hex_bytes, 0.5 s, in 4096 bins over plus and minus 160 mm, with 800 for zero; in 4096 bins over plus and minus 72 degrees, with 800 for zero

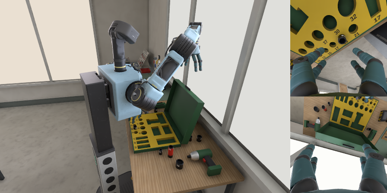R 283 279 969, 0 100 0, -48 0 88, 112, tips 19 -66 131, 19 66 131, -19 66 131, -19 -66 131. L -90 705 1020, -27 96 9, -50 -5 -86, 67, tips 18 42 131, 19 -41 131, -19 -41 131, -19 41 131. Base. Camera 812, 0 45 89, 100 1 0

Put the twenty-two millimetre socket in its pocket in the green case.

8008008008008008000008008008008008008008008008008008008007DD50B7B68498AAC1E672800800800800800800800800800800800800800800800
